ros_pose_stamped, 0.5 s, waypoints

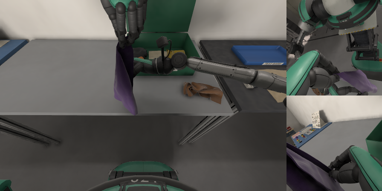R 446 86 166, -45 76 -46, 86 51 -1, 0, tips 15 41 125, 23 52 126, 4 50 125, -13 47 122, -28 49 109. L 411 51 333, 5 3 -100, 79 61 6, 0, tips 14 -42 125, 21 -52 126, 4 -50 126, -13 -47 122, -28 -49 110. Base. Head 0 46. Camera 140 0 472, 59 0 -81, 0 -100 0
right_pose: {position: {x: 0.4457, y: 0.0860, z: 0.1662}, orientation: {x: -0.426, y: -0.742, z: -0.254, w: 0.450}}
right_gripper: {position: 0.0000}
right_thumb: {thumb_x: 0.0149, thumb_y: 0.0415, thumb_z: 0.1252}
right_index: {index_x: 0.0235, index_y: 0.0525, index_z: 0.1263}
right_middle: {middle_x: 0.0036, middle_y: 0.0504, middle_z: 0.1253}
right_ring: {ring_x: -0.0127, ring_y: 0.0470, ring_z: 0.1220}
right_little: {little_x: -0.0276, little_y: 0.0490, little_z: 0.1094}
left_pose: {position: {x: 0.4105, y: 0.0514, z: 0.3332}, orientation: {x: 0.444, y: 0.896, z: 0.025, w: 0.014}}
left_gripper: {position: 0.0000}
left_thumb: {thumb_x: 0.0141, thumb_y: -0.0417, thumb_z: 0.1248}
left_index: {index_x: 0.0208, index_y: -0.0517, index_z: 0.1260}
left_middle: {middle_x: 0.0039, middle_y: -0.0499, middle_z: 0.1260}
left_ring: {ring_x: -0.0127, ring_y: -0.0474, ring_z: 0.1219}
left_little: {little_x: -0.0278, little_y: -0.0490, little_z: 0.1096}
base: {forward: 0.0000, left: 0.0000, turn_left: 0.000}
head: {pan: 0.001, tilt: 0.798}

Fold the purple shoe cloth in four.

right_pose: {position: {x: 0.4492, y: 0.0859, z: 0.1674}, orientation: {x: -0.431, y: -0.746, z: -0.254, w: 0.439}}
right_thumb: {thumb_x: 0.0161, thumb_y: 0.0586, thumb_z: 0.1189}
right_index: {index_x: 0.0205, index_y: 0.0400, index_z: 0.1215}
right_middle: {middle_x: 0.0041, middle_y: 0.0470, middle_z: 0.1234}
right_ring: {ring_x: -0.0126, ring_y: 0.0476, ring_z: 0.1219}
right_little: {little_x: -0.0277, little_y: 0.0497, little_z: 0.1094}
left_pose: {position: {x: 0.4108, y: 0.0544, z: 0.3329}, orientation: {x: 0.416, y: 0.909, z: 0.025, w: 0.013}}
left_thumb: {thumb_x: 0.0164, thumb_y: -0.0582, thumb_z: 0.1187}
left_index: {index_x: 0.0199, index_y: -0.0415, index_z: 0.1222}
left_middle: {middle_x: 0.0045, middle_y: -0.0440, middle_z: 0.1231}
left_little: {little_x: -0.0277, little_y: -0.0490, little_z: 0.1096}
base: {forward: 0.0001, left: 0.0000, turn_left: 0.000}
head: {pan: 0.001, tilt: 0.796}
